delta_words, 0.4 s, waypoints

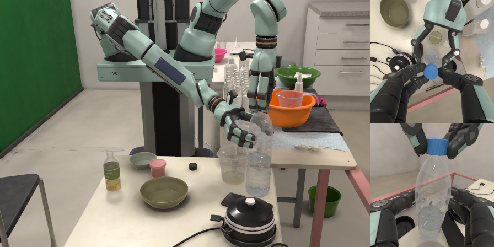R 218 532 1137, 62 26 -74, -76 0 -65, 68, tips 0 -45 175, 15 46 178, -15 45 178. L 226 427 1132, 0 100 0, 51 0 86, 20, tips 0 22 176, 15 -23 178, -15 -18 177. Camera 737, -1 39 92, 100 3 0

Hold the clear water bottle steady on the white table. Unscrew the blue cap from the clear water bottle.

R away 1 tipaway 0 close 15t500535491i500471494m500469493 L left 1 up 2 away 3 ccw 40 close 15t500467483i500530487m500523489
